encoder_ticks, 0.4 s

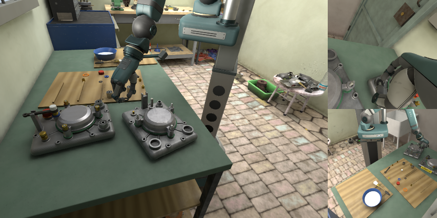R joints -76 48 105 -12 0, 190 581 926, 1 4 -100, 24 97 4, 7, tips 18 31 107, 18 60 109, 7 45 63. Torso joints 747. Base. Camera -83 996 1251, 25 -77 -59, -94 -35 6
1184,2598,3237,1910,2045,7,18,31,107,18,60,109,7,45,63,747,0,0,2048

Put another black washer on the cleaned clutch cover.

1136,2648,3233,1864,2048,0,17,37,104,19,52,104,7,45,63,747,0,0,2048
